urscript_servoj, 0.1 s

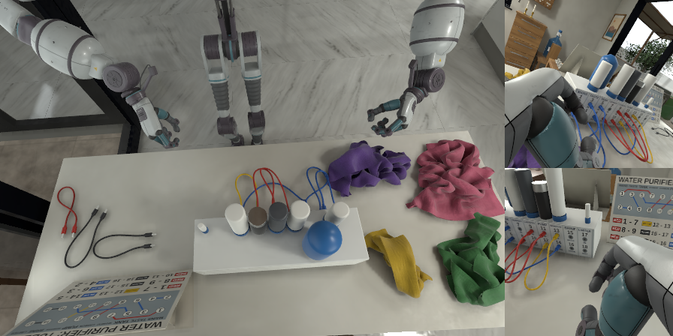R joints 92 79 -114 138 25 -36 100, 461 -191 188, -1 50 -87, 100 -1 -1, 12, tips 24 35 133, 26 81 136, 9 55 93. L joints 115 94 -146 97 19 45 110, 477 478 189, 8 -90 -43, -98 0 -18, 11, tips 24 -36 133, 26 -81 135, 9 -55 93. Torso joints 555. Base. Camera 981 82 970, -43 -2 -90, 6 100 -5
servoj([1.6054, 1.3720, -1.9950, 2.4096, 0.4283, -0.6256, 1.7499]) # right
rq_move(230) # right
set_thumb([0.024, 0.035, 0.133]) # right
set_index([0.026, 0.081, 0.136]) # right
set_middle([0.009, 0.055, 0.093]) # right
servoj([2.0111, 1.6325, -2.5567, 1.6936, 0.3235, 0.7830, 1.9196]) # left
rq_move(231) # left
set_thumb([0.024, -0.036, 0.133]) # left
set_index([0.026, -0.081, 0.135]) # left
set_middle([0.009, -0.055, 0.093]) # left
set_torso([0.555])
set_base([0.000, 0.000, 0.0000])

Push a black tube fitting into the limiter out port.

servoj([1.6049, 1.3707, -1.9942, 2.4132, 0.4251, -0.6306, 1.7531]) # right
rq_move(229) # right
set_thumb([0.023, 0.036, 0.133]) # right
set_index([0.026, 0.080, 0.136]) # right
set_middle([0.009, 0.054, 0.093]) # right
servoj([2.0108, 1.6339, -2.5571, 1.6914, 0.3232, 0.7867, 1.9194]) # left
set_index([0.026, -0.080, 0.135]) # left
set_base([0.015, -0.025, 0.0000])
